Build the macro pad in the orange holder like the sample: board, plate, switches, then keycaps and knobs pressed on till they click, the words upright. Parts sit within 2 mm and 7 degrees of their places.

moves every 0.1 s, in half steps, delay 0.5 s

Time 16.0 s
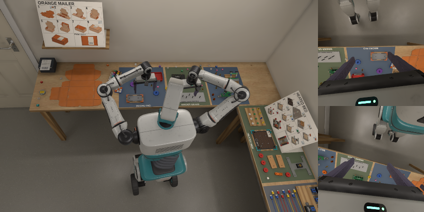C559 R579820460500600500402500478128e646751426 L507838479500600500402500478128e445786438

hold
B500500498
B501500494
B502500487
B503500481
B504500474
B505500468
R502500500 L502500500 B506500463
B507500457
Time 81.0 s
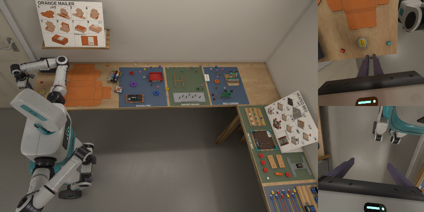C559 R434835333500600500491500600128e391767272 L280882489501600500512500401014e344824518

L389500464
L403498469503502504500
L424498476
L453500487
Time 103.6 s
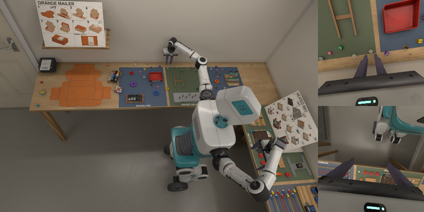C559 R692835357500600500491500600128e649767295 L560885592500600500400500491025e616822542

L510502392510560498500
L510520413507548497500
L507538442504534497500
L505542481502520498500
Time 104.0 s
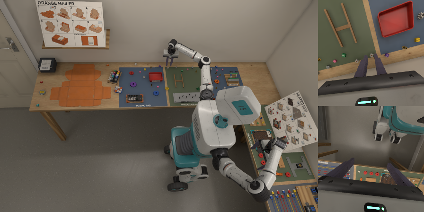C559 R692835357500600500491500600128e649767295 L561883581501600505401501513025e628819542

L499534514
L494520552
L491508583
L491502601
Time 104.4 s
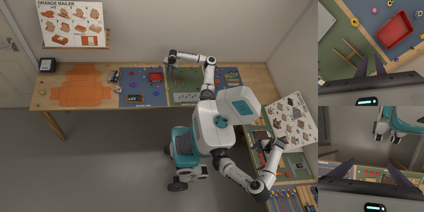C559 R692835356500600500491500600128e649767295 L563886560506599512413500549025e633817541

L489500606
L492500587
L493504562
L495516536
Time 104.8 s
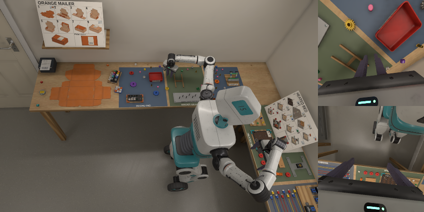C559 R692835356500600500491500600128e649767295 L562892567508599512416500555025e629818542

L499526514
L501524504
L500518500
hold
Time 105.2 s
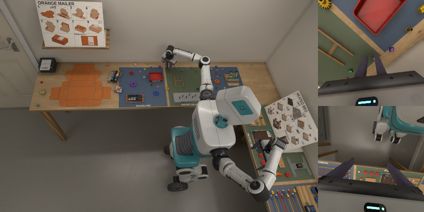C559 R692835357500600500491500600128e649767295 L561893587508599511416501555025e620821543

hold
hold
L498500500
L498498500
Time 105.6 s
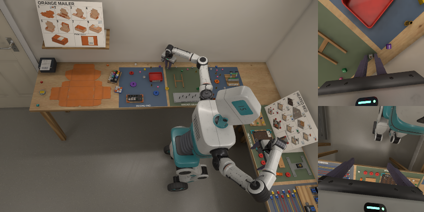C559 R692835357500600500491500600128e649767295 L560898590508599512416500554025e618821543

hold
L500498500500500500475
hold
hold
hold
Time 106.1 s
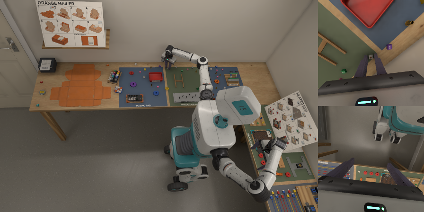C559 R692835357500600500491500600128e649767295 L560898590508599512416500554025e618821543

hold
hold
L500498500
L500488500
L500474500
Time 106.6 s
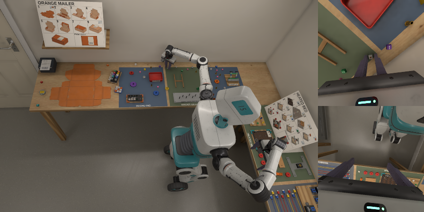C559 R692835357500600500491500600128e649767295 L560898590508599512416500554022e618821543

L500452498
L497434494500498500500
L488440482500488500500
L475458466500476498500
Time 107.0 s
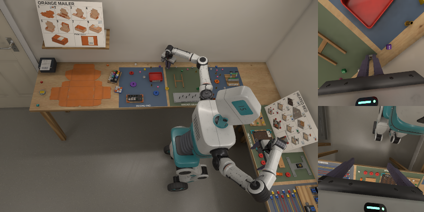C559 R692835357500600500491500600128e649767295 L560897590508599512416500554014e618821543

L456478441500460498500
L440494420500446500500
L432500407500438500500
L429502402498434500500
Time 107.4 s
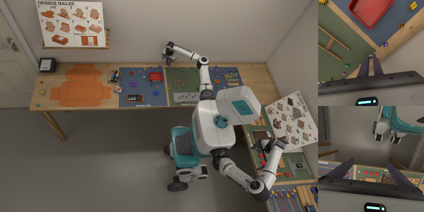C559 R692835357500600500491500600128e649767295 L559884588507599512414499551014e619821543

L426502400498432500500
L426500400498432500500
L426500400498432498500
L426500398498432500500
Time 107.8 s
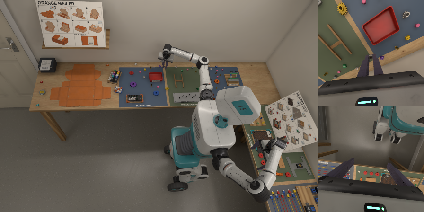C559 R692835357500600500491500600128e649767295 L547882572502599515401500515014e618821543

L428500398500432500500
L428500398500432500500
L428500398498434500500
L428500400498434500500
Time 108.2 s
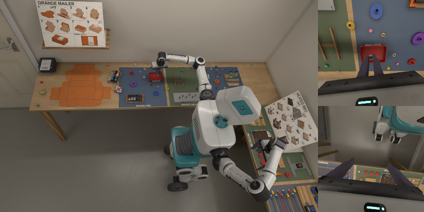C559 R692835357500600500491500600128e649767295 L531882550495599513407501463014e608823542

L428500400498432500500
L428502400500432502500
L433502403500436502500
L441500413500444500500
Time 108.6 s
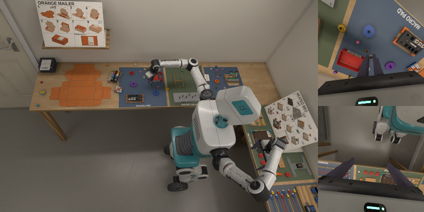C559 R692835357500600500491500600128e649767295 L514882527490599509438501422014e594826538

L455504435500458500500
L472510458500472502500
L486518480498486502500
L495522495
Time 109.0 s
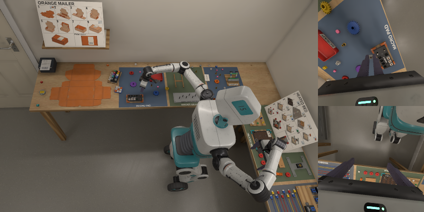C559 R692835357500600500491500600128e649767295 L499882505487599503484500401014e577828530

L500516500
hold
L500500500
hold
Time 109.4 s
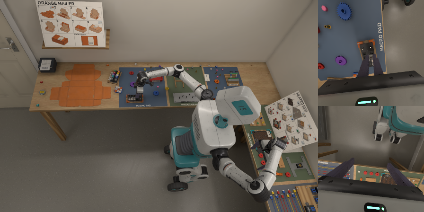C559 R692835357500600500491500600128e649767295 L492884495486599499508500400014e569829524

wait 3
L500504500500498500500
L500512500
L502522500
L504526499
